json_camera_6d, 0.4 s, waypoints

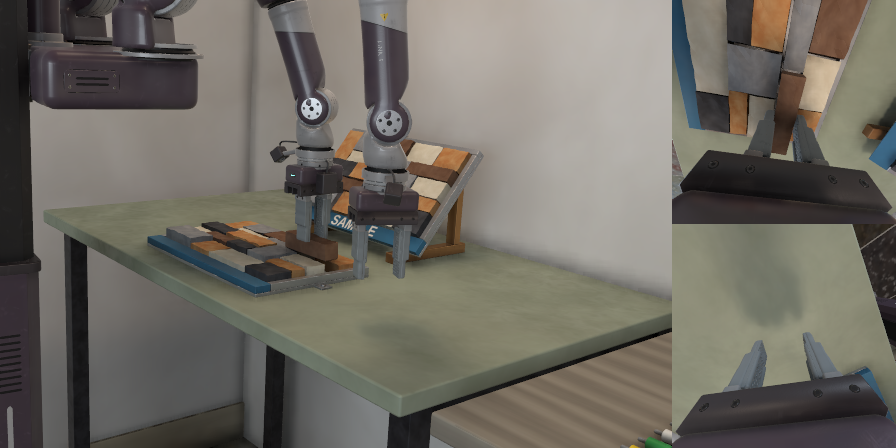R 65 68 1250, -5 98 21, -96 1 -27, 52. L -42 16 1483, -4 98 21, 78 -10 62, 28. Base. Camera 413, 5 -98 -22
{"right": {"position": [0.065, 0.068, 1.250], "rotation": [0.261, 0.220, -0.940, -0.964, 0.006, -0.266], "gripper": 0.052}, "left": {"position": [-0.042, 0.016, 1.483], "rotation": [-0.629, -0.193, 0.753, 0.776, -0.102, 0.622], "gripper": 0.028}, "base": [0.000, 0.000, 0.000]}

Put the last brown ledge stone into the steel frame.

{"right": {"position": [0.065, 0.068, 1.250], "rotation": [0.261, 0.220, -0.940, -0.964, 0.006, -0.266], "gripper": 0.052}, "left": {"position": [-0.042, 0.022, 1.484], "rotation": [-0.629, -0.193, 0.753, 0.776, -0.102, 0.622], "gripper": 0.017}, "base": [0.000, 0.000, 0.000]}
